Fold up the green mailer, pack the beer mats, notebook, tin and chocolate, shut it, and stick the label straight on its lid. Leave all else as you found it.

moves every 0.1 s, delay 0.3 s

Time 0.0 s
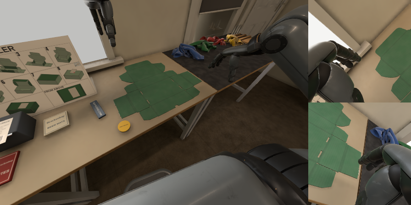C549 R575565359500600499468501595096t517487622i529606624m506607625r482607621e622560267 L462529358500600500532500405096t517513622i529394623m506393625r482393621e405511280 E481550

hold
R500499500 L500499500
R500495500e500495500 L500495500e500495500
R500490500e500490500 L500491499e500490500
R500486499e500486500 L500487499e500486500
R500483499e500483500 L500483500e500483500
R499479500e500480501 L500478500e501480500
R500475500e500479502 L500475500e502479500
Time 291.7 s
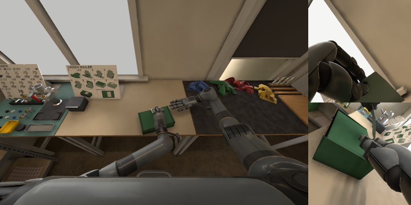C551 R554665368478597499403478498028t558603574i533643596m506653602r478644597e581597292 L507640350476545586511589456000t517461623i524448624m506448624r487451621e444621255 E500552

L499500499
hold
hold
L502500500
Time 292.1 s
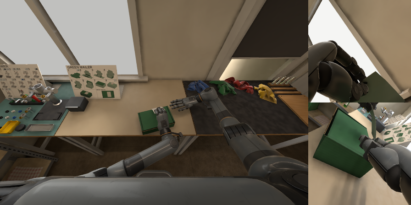C551 R555665368478598499403478499028t558603574i533643596m506653602r478644597e582597292 L509640350475544586512590458000t517461623i524448624m506448624r487451621e445621255 E500552

hold
hold
R497500497500499500500 L500507496
R495501494500498500500 L501514493
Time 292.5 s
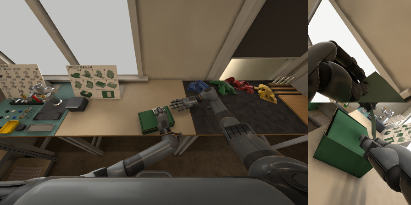C551 R555665368478597499403478498028t558603574i533643596m506653602r478644597e581597292 L509640350475544586512590458000t517461623i524448624m506448624r487451621e445621255 E500552

R494502493500498500500 L501516492
R493502495500498501500 L501514492
R492502495 L502514492m500505497r500501500
R491502496500499500500 L502514492
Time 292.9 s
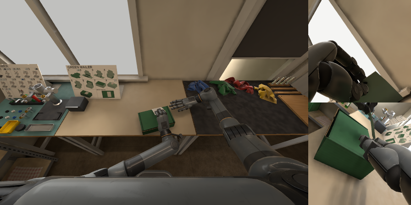C551 R553666366478598499403478497028t558603574i533643596m506653602r478644597e582599290 L509644348475544586512590458000t517461623i524448624m506448624r487451621e446621254 E500552

R492502496500498500500 L501513493497500499500
R492502497 L501512494494500498500
R492503497500499500500e494505498 L501511496492499498500
R493504497500499500500 L501509498491500498500
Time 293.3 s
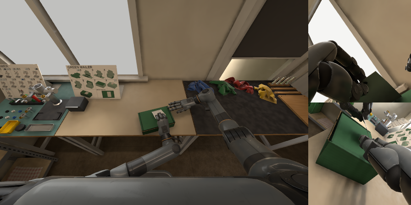C551 R550667364477597498403477494028t558603574i533643596m506653602r478644597e581600289 L510651344475546585513589456000t517461623i524448624m506448623r487452621e448621252 E500552

R494503498500499500500 L500507499489500497500e497501496
R494503498500499500500 L499506500488500496500
R493503498500499500500 L500505501488500496500
R494503499500499500500 L500505501488500497500
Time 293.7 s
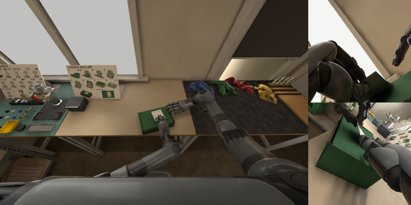C551 R546668363477597498403477492028t558603574i533643596m506653602r478644597e579602289 L511656343477558578516582444000t517461623i524448624m506448623r487452621e448621250 E500552

L500503500492500498500
R499500500
L500500500
hold
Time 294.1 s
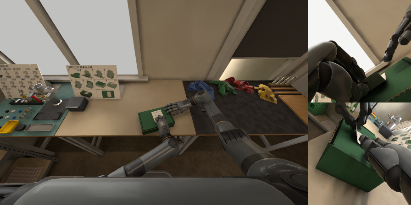C551 R544669363477597498403477491028t558603574i533643596m506653602r478644597e578602289 L511658343479570568520571433000t517461623i524448624m506448623r487452621e448621248 E500552

hold
hold
L499500501
L498501501
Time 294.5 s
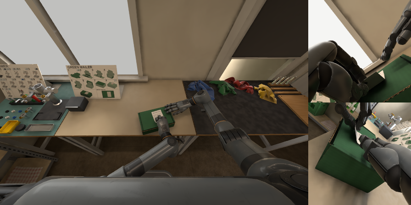C551 R544669363477597498403477491028t558603574i533643596m506653602r478644597e578602289 L511658343480571568520571432000t517461623i524448624m506449623r487452621e448621248 E500552

Lt501489496r500503498
hold
hold
R489503496500499499500
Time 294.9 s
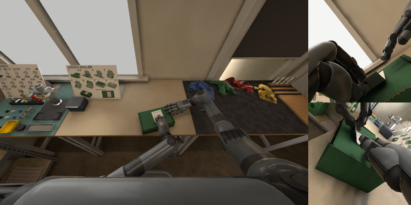C551 R544669363477597498403477491028t558603574i533643596m506653602r478644597e578602289 L510658343480571568520571432000t517461623i524448624m506449623r487452621e447622248 E500552

R479506492500498499500
R477508491
R481509493
R487510495
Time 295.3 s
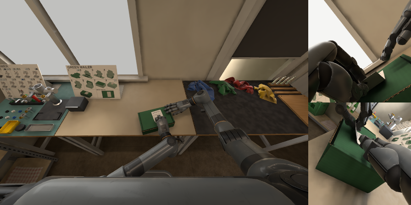C551 R540670361478598497403478490028t558603574i533643596m506653602r478644597e577603287 L510658343480571568520571432000t517461623i524448624m506449623r487453621e447622248 E500552

R492509498
R496507499
R499506500
R500507500
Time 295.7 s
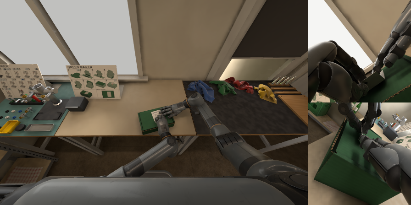C551 R534675358478598497403478490029t558603574i533643596m506653602r478644597e574605286 L510658343480571568520571432000t517461623i524448624m506449623r487453621e447622248 E500552

R500507500i500499502m500499501
R500506500i500499502
R499505499500500498500i500498503m500497503
R499504499m500496504
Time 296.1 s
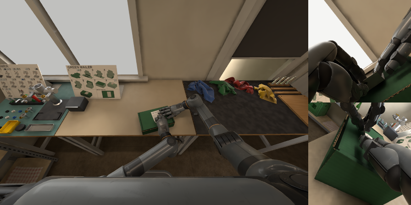C551 R533676359476597498403476489031t558603574i534644594m506655599r478645596e573605287 L510658344479571568520571432000t517461623i524448624m506449623r487453620e447622248 E500552

Ri500497504m500496505r500498502
Ri500496504m500497504
R500505500r500498503
R500506500m500495505
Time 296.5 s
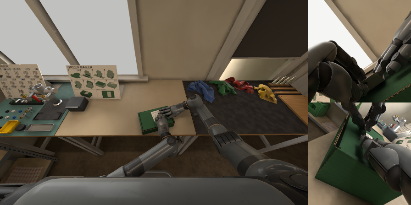C551 R533676359476597498404476489031t558603574i534645594m506655599r478645596e573605287 L510658344480571568520571432000t517461623i524448624m506449623r487453620e447622248 E500552

R500507499m500495506
Ri500496505r500497503
Rm500495506r500496503
Rm500494507r500497503
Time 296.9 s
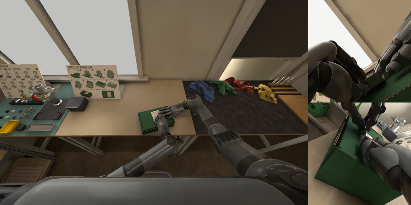C551 R533677359475597498404475489030t558603574i534644594m506655599r478645596e573605288 L510658344480571568520571432000t517461623i524448624m506449623r487453620e447622248 E500552

R501507499i499495505m500494507
R501508499i499495506m500494507
Rm500493508
hold
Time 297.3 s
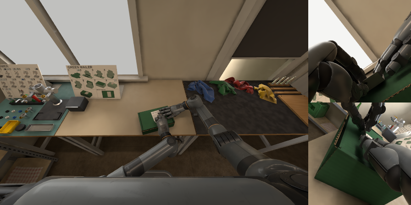C551 R533677359474597498404474489030t558603574i533644595m506654600r478645596e573605288 L510658344480571568520571432000t517461623i524448624m506449623r487453620e447622248 E500552

Ri499494506
Ri499495506
R501506499i499494506
R502502499499500493500m500493508
R506497498499500491500i499494506r500497503
R516498497
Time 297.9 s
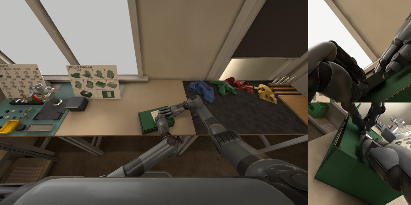C551 R533676359474596498404474489029t558603574i533643596m506654600r478644597e573605288 L510658344480571568520571432000t517461623i524448624m506449623r487453620e447622248 E500552

R526500496i499495505m500494505
R528505497m500495505
R522509498m500494505r500501499
R513510498i500498502
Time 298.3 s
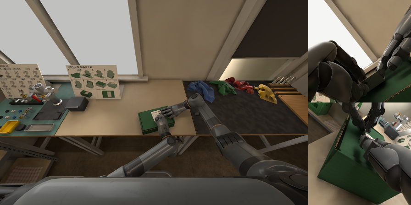C551 R539674358479598497403479489027t558603574i533640599m506652603r478642599e577605285 L510658343480571568520571432000t517461623i524448624m506449623r487452621e448622248 E500552

R507511499i500498502m500494506
R506512500i500498503m500493508r500500501
R506513499i500497503m500493508r500499501
R505512499i500497504
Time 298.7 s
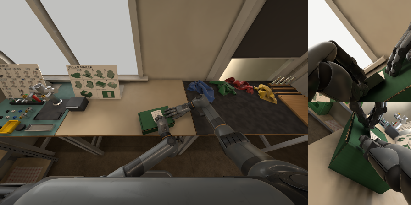C551 R544676358478598497403478489029t558603574i533642596m506655599r478645596e578604286 L511658344480571568520571432000t517461623i524448624m506449623r487454620e448622248 E500552

Rr500498503
Rm500490511r500497504
hold
Rm500489512r500497504 L500500501
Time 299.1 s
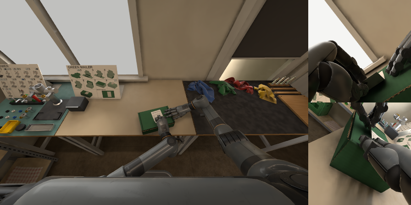C551 R544677358477597498403477489031t558603574i534644594m506656597r478646595e578603288 L510658344480571568520571432000t517461623i524448624m506449623r487454620e448622249 E500552

R504509499499500494500m500488513 L500499502
Rr501496504 L499497504
Ri499495506m500487514 L499496505
Rr500496503 L499496505
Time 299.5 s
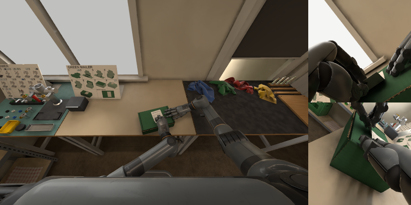C551 R544677358477597498403477489031t558603574i534644595m506656597r478647594e578603288 L510658344480571568520571432000t517461623i524448624m506449623r488454620e448622249 E500552

R504510498499500495500m500486515r501494505 L499496505
Rm500485515r501495504 L500497505
Rm500484516r501495504 L500497504
Rm500484516r501495505 L500497504501500500500
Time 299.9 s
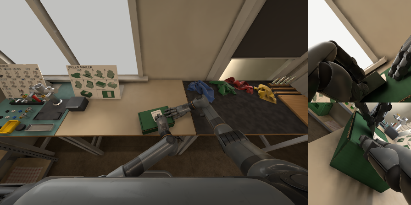C551 R544677358477597498403477489031t558603574i533644595m506656598r478645594e578603288 L510656345480571568520571432000t517461623i524448624m506449623r488455620e447622249 E500552

Ri499495505m500483516r501495506 L500497504
Rm500483517 L500497504
Ri499495505m500483517 L501496503
Ri499494506m500482517r501495506 L501496503
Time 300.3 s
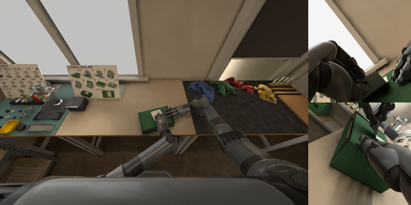C551 R544676358477597498403477489030t558603574i533643596m506655599r478644595e578603288 L510654346480570568520571433000t517460623i524448624m506449623r488455620e447622249 E500552

Rr501494507 L500497503501500501500
L500498504
Rm500482516r501495506 L501499503500500500500
Rm500482516r501494506
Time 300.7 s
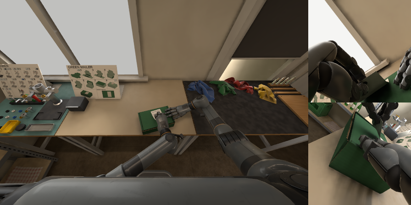C551 R544676358476597498404476489029t558603574i533642597m506654600r478643597e578603288 L509652347479569569520572433000t517461623i524448624m506449623r488455620e447622250 E500552

Rr501495506
Rm500482516
hold
Rr501497504
